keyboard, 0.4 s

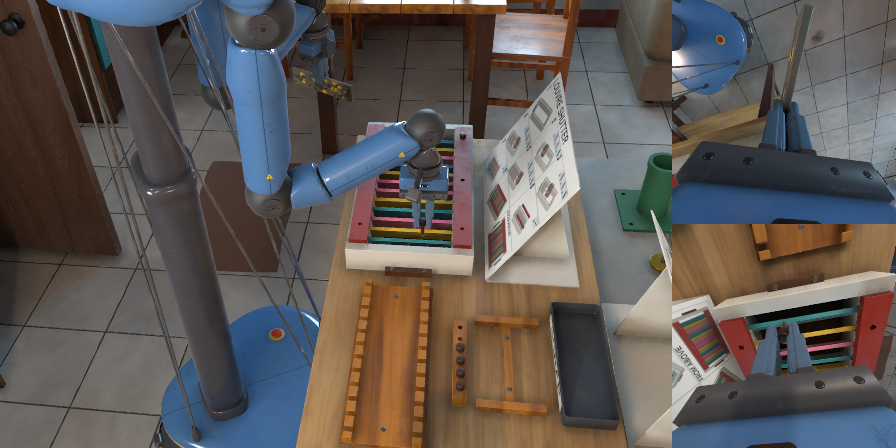R 126 992 1125, 0 100 -1, -99 0 13, 14. L -93 973 1688, 4 100 4, 59 -6 81, 7. Base. Camera 1118, -4 66 75, 100 6 0

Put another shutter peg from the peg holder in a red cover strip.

R> a20 w96 x14 L> x7
